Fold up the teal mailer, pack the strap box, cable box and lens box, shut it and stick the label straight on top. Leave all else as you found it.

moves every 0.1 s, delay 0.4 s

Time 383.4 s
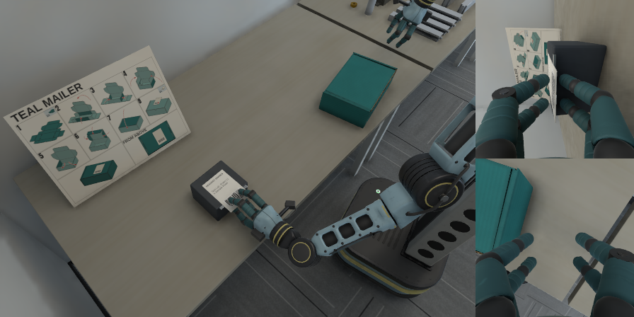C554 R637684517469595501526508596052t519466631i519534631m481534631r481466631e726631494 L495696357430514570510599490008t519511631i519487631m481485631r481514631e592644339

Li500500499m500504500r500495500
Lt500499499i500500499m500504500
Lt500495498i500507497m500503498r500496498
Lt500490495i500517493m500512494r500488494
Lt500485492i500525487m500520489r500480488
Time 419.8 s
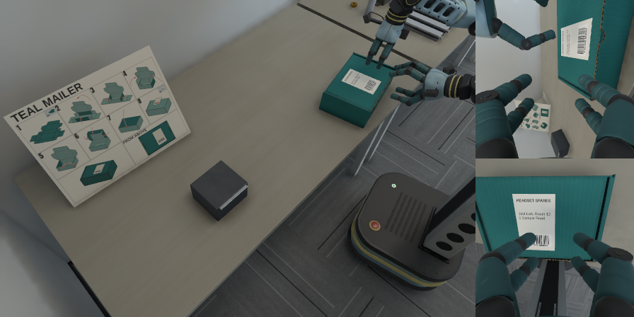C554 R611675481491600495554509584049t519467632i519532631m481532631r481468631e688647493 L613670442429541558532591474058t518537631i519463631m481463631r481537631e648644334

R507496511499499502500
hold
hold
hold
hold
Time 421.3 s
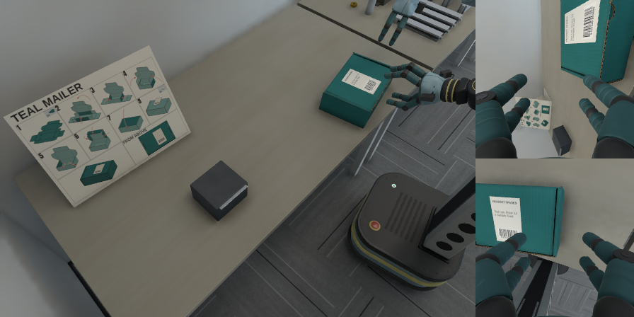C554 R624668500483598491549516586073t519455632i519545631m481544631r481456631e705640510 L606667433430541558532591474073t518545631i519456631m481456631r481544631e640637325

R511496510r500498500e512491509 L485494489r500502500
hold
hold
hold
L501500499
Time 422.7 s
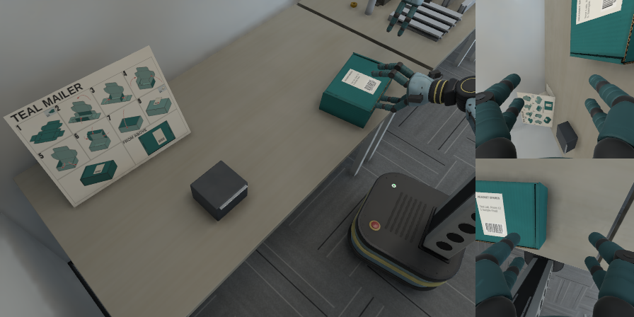C554 R631665508483598491549516586086t519449632i519551632m481551631r481449631e713636515 L596663429429541558532591474087t518551631i519449631m481449631r481551631e633633321

done
